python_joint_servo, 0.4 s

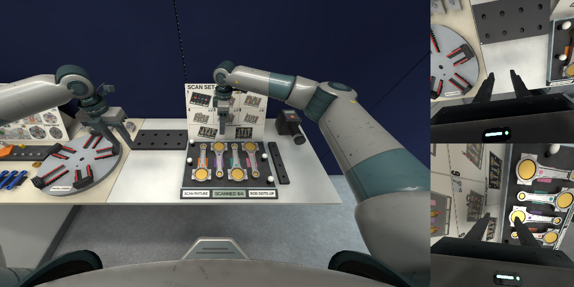R joints 84 16 -85 83 -96 92 -21, 657 -32 106, -1 0 -100, -100 5 1, 70. L joints 88 67 -84 119 91 -94 -127, 504 373 153, 0 0 -100, 0 -100 0, 46. Torso joints 701. Base. Head 0 50. Camera 133 2 602, 64 0 -77, 0 -100 0
right.servo_j([1.472, 0.285, -1.489, 1.448, -1.668, 1.613, -0.367])
right.gripper.move(0.070)
left.servo_j([1.528, 1.162, -1.464, 2.085, 1.585, -1.636, -2.219])
left.gripper.move(0.046)
torso.move(0.701)
base.move(0.000, 0.000, 0.000)
head.move(0.001, 0.871)

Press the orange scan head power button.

right.servo_j([1.493, 0.395, -1.500, 1.465, -1.646, 1.610, -1.083])
head.move(-0.001, 0.872)
